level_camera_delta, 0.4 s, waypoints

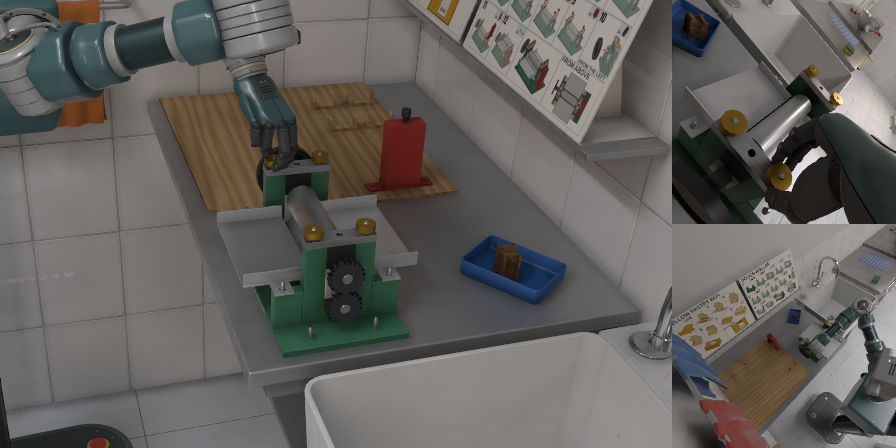R -62 712 1402, 0 100 0, 59 0 -81, 22, tips 15 26 125, 24 63 125, 6 63 125, -10 43 56, -22 42 51. Base. Camera 1739, 3 51 86, 100 -6 0

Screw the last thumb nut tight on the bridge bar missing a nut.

R500499499500432500508t500495500i500505500m500506500r500500501l501500501 B500500500
